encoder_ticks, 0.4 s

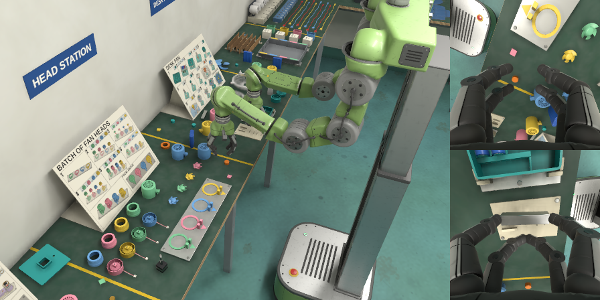R joints 0 -5 49 50 143 114 -33, 518 -196 58, 0 1 -100, -100 8 0, 67, tips 19 -41 147, 18 42 146, -18 6 146, -18 -3 146. L joints -6 1 44 64 126 140 -22, 529 153 144, 0 0 -100, 89 45 0, 36, tips 18 26 146, 18 -26 147, -18 -26 147, -18 26 147. Torso joints 785. Base. Camera 72 1331 1197, 27 -72 -64, -93 -37 3
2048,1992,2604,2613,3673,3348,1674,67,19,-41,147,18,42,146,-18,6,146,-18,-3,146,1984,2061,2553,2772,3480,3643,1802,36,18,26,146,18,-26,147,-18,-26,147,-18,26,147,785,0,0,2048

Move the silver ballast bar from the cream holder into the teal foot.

2139,2058,2604,2544,3668,3345,1541,52,19,-16,142,18,5,137,-18,-25,126,-18,28,126,1984,2060,2549,2774,3483,3639,1805,36,18,26,146,18,-26,147,-18,-26,147,-18,26,147,787,0,0,2048
